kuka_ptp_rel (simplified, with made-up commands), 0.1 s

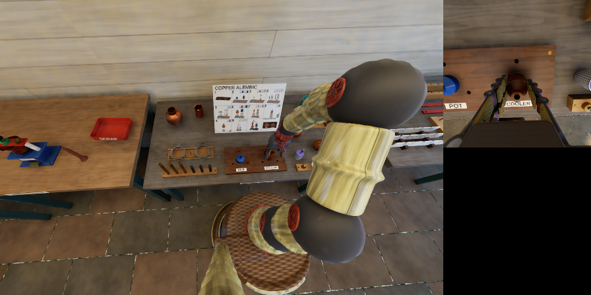R joints 18 0 41 114 0 25 -19, 406 -123 58, 0 0 -100, 0 -100 0, 43. Torso joints 120. Base. Camera 39 186 872, 47 -3 -88, -6 -100 0

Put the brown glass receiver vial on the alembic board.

GRIP(53.8)
